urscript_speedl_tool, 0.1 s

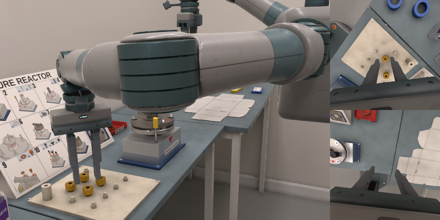R 88 145 1235, 0 100 0, 41 0 91, 70. L -192 354 710, 1 100 0, -90 1 -44, 38. Base. Camera 414, 0 27 96, 100 2 0

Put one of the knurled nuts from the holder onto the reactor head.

speedl(in_tool([0.000, 0.000, 0.000, 0.00, 0.00, 0.00]), a=5) # right
rq_move(115) # right
speedl(in_tool([-0.001, -0.003, 0.007, -0.01, 0.00, -0.04]), a=5) # left
rq_move(180) # left
set_base([0.000, 0.000, 0.00])
